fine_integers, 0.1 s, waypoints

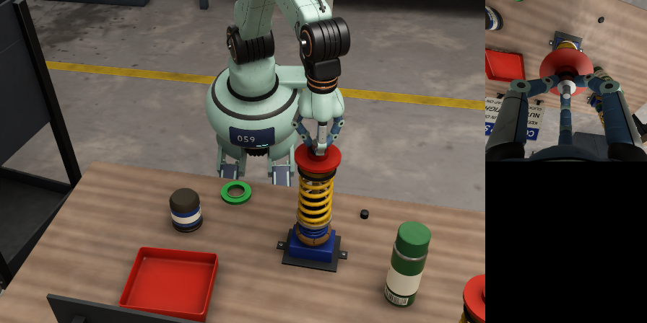R 490 185 354, -1 0 -100, 42 91 0, 23, tips 0 -20 145, 17 12 145, -15 8 144. Base. Camera 1410 129 1097, -75 -9 -65, -8 100 -4
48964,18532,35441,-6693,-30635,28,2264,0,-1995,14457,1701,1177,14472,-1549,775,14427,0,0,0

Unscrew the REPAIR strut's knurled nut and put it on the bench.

48767,18523,35314,5817,-30760,5,789,0,-801,13864,201,-723,13372,351,475,13527,-15,43,1
